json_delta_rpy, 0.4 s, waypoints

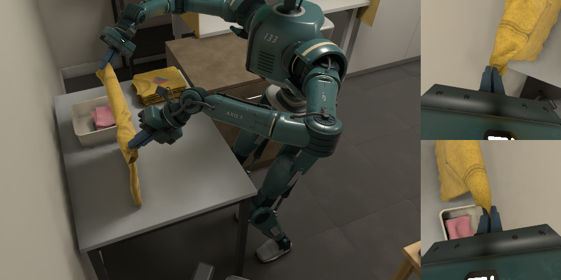R 608 -184 308, 69 42 -59, 65 1 76, 3. L 607 233 312, 74 -22 -63, -65 0 -76, 3. Base. Camera 694 967 988, -28 -68 -68, -92 38 0

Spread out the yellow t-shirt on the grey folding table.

{"right": {"position": {"x": -25.8, "y": 0.1, "z": -35.5}, "rotation": {"roll": -1.2, "pitch": 5.7, "yaw": -1.1}, "grip": 0.05}, "left": {"position": {"x": -25.1, "y": 0.2, "z": -35.2}, "rotation": {"roll": 0.4, "pitch": 5.7, "yaw": 0.5}, "grip": 0.00}, "base": {"forward": 0.1, "left": 0.0, "turn_left": 0.0}}
